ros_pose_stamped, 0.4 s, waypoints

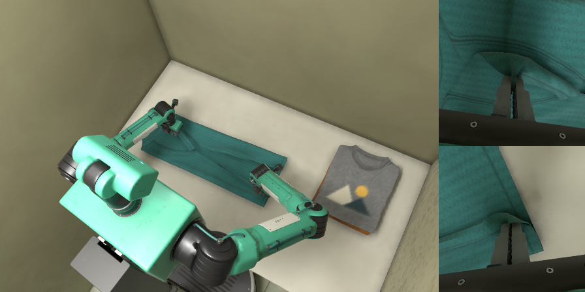R 479 -109 34, 0 0 -100, -12 -99 0, 2. L 487 401 65, 0 0 -100, 10 -99 0, 4. Base. Camera 6 -495 1792, 28 35 -89, 58 -80 -13
right_pose: {position: {x: 0.4792, y: -0.1095, z: 0.0336}, orientation: {x: 0.998, y: -0.059, z: 0.001, w: 0.002}}
right_gripper: {position: 0.0021}
left_pose: {position: {x: 0.4874, y: 0.4012, z: 0.0652}, orientation: {x: 0.999, y: 0.052, z: 0.001, w: 0.000}}
left_gripper: {position: 0.0042}
base: {forward: 0.0000, left: 0.0000, turn_left: 0.000}

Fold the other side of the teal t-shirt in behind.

right_pose: {position: {x: 0.4832, y: -0.1147, z: 0.0437}, orientation: {x: 0.998, y: -0.059, z: 0.003, w: 0.001}}
right_gripper: {position: 0.0051}
left_pose: {position: {x: 0.4681, y: 0.3976, z: 0.0954}, orientation: {x: 0.999, y: 0.052, z: -0.004, w: 0.002}}
left_gripper: {position: 0.0057}
